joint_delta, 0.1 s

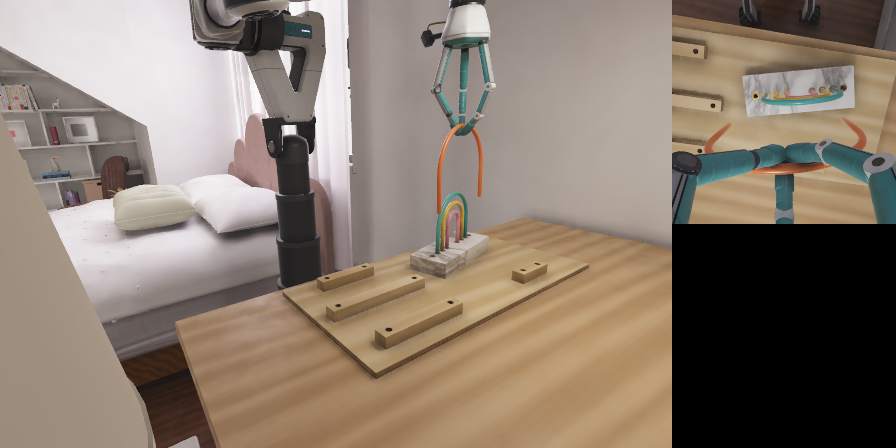R joints 85 21 -79 104 87 -100 23, 541 18 1108, 0 0 -100, 51 86 0, 0, tips 0 -5 200, 5 3 199, -5 4 200. Torso joints 480. Camera 907 -624 1135, -73 63 -28, 66 75 -4

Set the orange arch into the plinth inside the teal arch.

R471477477511468522516501t500505498i494496498m506496497
